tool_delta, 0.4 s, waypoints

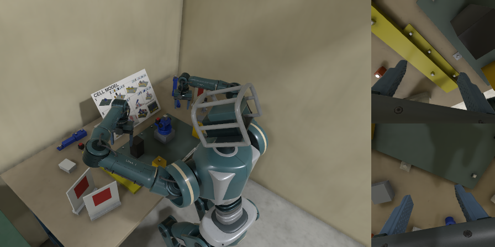R 56 914 1213, 0 100 0, -100 0 0, 68. L -245 873 824, -1 98 -18, 100 0 -3, 82. Base. Camera 1029, 6 65 75, 100 -9 0

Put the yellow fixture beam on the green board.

R500500500 L470463525492510446500 B500500500
